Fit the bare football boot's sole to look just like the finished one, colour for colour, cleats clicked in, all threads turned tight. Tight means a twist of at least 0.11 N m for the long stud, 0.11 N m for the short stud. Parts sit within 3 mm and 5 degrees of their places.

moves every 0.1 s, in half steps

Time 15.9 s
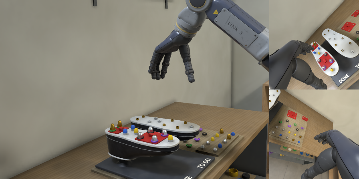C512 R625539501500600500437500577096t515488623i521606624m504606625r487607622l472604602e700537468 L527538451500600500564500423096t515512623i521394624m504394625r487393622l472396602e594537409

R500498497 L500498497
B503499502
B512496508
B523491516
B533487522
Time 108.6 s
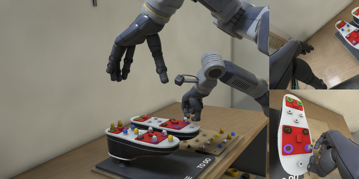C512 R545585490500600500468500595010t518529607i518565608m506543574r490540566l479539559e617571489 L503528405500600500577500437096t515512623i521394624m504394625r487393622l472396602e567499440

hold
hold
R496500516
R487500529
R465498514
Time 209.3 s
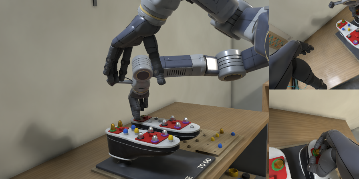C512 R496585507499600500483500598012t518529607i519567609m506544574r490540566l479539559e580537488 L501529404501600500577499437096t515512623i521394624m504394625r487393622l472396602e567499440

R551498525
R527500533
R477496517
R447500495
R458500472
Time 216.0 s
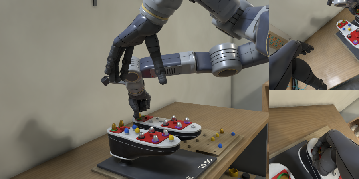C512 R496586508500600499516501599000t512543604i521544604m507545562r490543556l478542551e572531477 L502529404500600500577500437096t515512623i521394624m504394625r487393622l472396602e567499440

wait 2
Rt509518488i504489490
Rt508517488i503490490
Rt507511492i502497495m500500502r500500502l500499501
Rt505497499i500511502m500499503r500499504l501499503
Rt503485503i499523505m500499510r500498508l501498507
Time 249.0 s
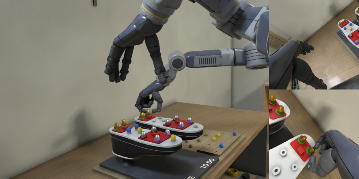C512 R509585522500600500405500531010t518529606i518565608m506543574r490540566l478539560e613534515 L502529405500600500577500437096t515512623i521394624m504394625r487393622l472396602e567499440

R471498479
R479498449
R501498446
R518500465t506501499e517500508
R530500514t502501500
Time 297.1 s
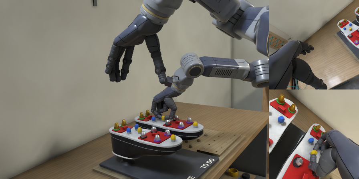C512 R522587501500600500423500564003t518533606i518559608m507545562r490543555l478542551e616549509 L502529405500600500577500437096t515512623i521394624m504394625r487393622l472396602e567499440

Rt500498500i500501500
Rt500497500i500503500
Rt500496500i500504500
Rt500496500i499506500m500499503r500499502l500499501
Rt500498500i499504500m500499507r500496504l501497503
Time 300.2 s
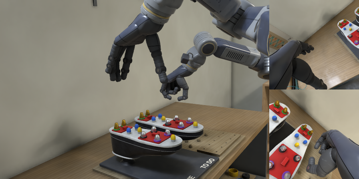C512 R536568506500600501417499555013t518526608i517566608m506544574r490540566l479539559e628544515 L503528405500600500577500437096t515512623i521394624m504394625r487393622l472396602e567499440

R597456513499484499500e588498508
R598458511499484499500e591496502
R602460513499484499500
R605462512500484500500
R602470510500484500500
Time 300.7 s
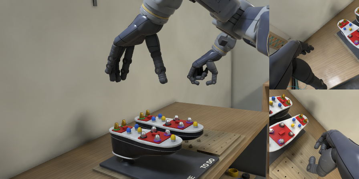C512 R563557510499600500409499542012t518528607i517566608m506544574r490540566l479539559e654544514 L502529405500600500577500437096t515512623i521394624m504394625r487393622l472396602e567499440

R597478510500484497500
R581490509500488497500
R557504506499492499500
R531508501
R511504500
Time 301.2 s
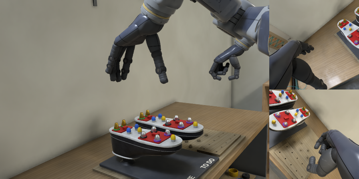C512 R582555512500600500406500534012t518528607i517566608m506544574r490540566l479539559e670549505 L503529405500600500577500437096t515512623i521394624m504394625r487393622l472396602e567499440

hold
hold
hold
hold
hold
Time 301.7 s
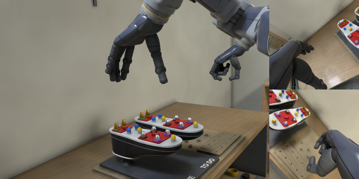C512 R582556512500600500406500534012t518528607i517566608m506544574r490540566l479539559e670549505 L502529405500600500577500437096t515512623i521394624m504394625r487393622l472396602e567499440

hold
hold
hold
hold
hold
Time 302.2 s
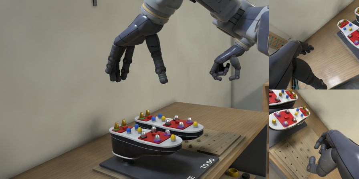C512 R582556512500600500406500534012t518528607i517566608m506544574r490540566l479539559e670549505 L502529405500600500577500437096t515512623i521394624m504394625r487393622l472396602e567499440

done
